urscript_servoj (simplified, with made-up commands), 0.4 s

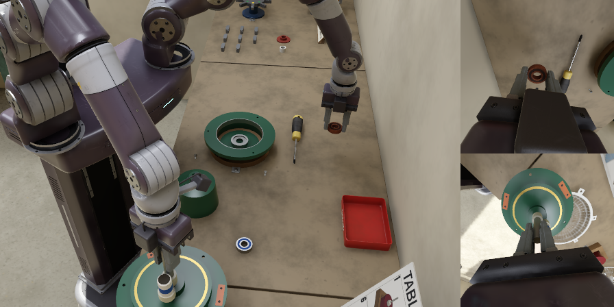R joints 12 14 30 93 0 42 79, 442 -270 254, 0 0 -100, 100 -2 -1, 16. L joints 31 55 8 86 0 31 -99, 456 420 104, -1 1 -100, -93 -36 0, 39. Torso joints 791. Base. Camera 817 -602 944, -43 60 -67, 82 58 -1
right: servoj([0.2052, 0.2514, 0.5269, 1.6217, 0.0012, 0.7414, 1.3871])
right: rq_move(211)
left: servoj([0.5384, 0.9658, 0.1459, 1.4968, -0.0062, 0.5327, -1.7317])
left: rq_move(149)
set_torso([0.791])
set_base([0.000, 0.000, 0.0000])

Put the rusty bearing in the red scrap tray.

right: servoj([0.1997, 0.2371, 0.5214, 1.6284, 0.0007, 0.7540, 1.3930])
right: rq_move(255)
left: servoj([0.5455, 0.9681, 0.1460, 1.4949, 0.0066, 0.5329, -1.7493])
left: rq_move(176)
set_base([0.015, -0.026, -0.0015])
